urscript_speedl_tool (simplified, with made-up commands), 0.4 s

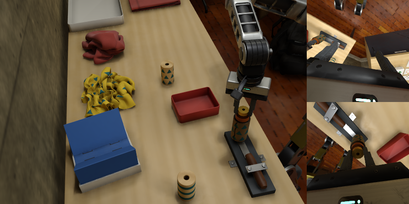R 216 693 639, 0 100 0, -93 0 36, 30. L 450 494 457, 0 100 0, 47 0 -88, 110. Base. Camera 846, -5 71 71, 100 7 0

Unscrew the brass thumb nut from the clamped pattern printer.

right: speedl(in_tool([0.000, 0.000, 0.000, 0.00, -0.01, -2.02]), a=5)
right: rq_move(254)
left: speedl(in_tool([0.000, 0.000, 0.000, 0.00, 0.00, 0.00]), a=5)
left: rq_move(0)
set_base([0.000, 0.000, 0.000])
